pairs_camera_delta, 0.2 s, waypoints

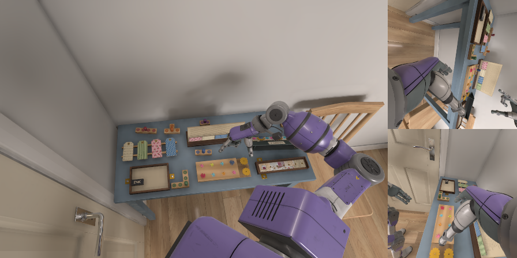R 162 90 864, -6 77 63, -99 -14 8, 72, tips 15 -12 123, 15 105 124, 6 44 74, -10 40 66. L 51 381 835, 54 -80 28, 42 -3 -91, 96, tips 15 12 123, 21 -106 124, 4 -106 125, -13 -107 122. Base. Camera 979, 0 -48 -88

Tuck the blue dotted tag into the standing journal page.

R: position x=+1 y=+1 z=-1 rotation rx=+0.1 ry=-0.1 rz=+0.2 grip=-1 thumb thumb_x=+0 thumb_y=+0 thumb_z=+0 index index_x=+0 index_y=+0 index_z=+1 middle middle_x=+0 middle_y=+0 middle_z=+0 ring ring_x=+0 ring_y=+0 ring_z=+0 | L: position x=+1 y=+1 z=+0 rotation rx=+0.1 ry=-0.1 rz=+0.0 | base forward=+40 left=+24 turn_left=+6.1
